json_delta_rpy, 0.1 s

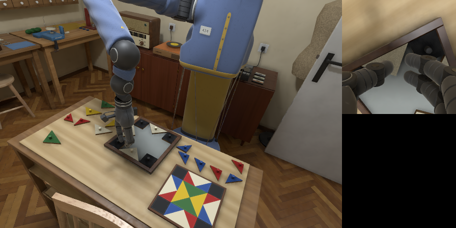R 811 -161 84, 1 0 -100, -63 -78 -1, 16, tips 0 -20 177, 15 18 178, -15 19 179. Base. Camera 1279 178 663, -76 -25 -60, -38 92 9

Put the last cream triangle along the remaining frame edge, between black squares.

{"arm": {"position": {"x": -5.5, "y": -20.9, "z": 0.4}, "grip": 0.11}}
